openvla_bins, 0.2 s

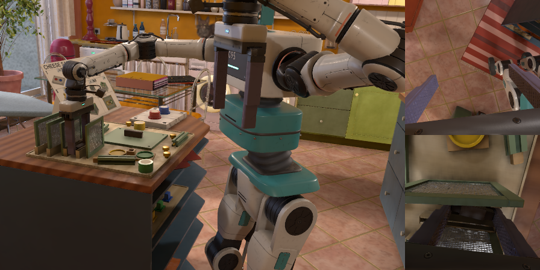R -421 40 1273, -5 95 31, -28 29 -92, 74. L 59 -46 729, -5 95 32, -35 -32 88, 128. Base. Camera 1356, 5 -95 -32

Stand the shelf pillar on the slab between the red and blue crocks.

129 105 120 128 128 128 128 128 128 128 128 128 128 255 128 128 128
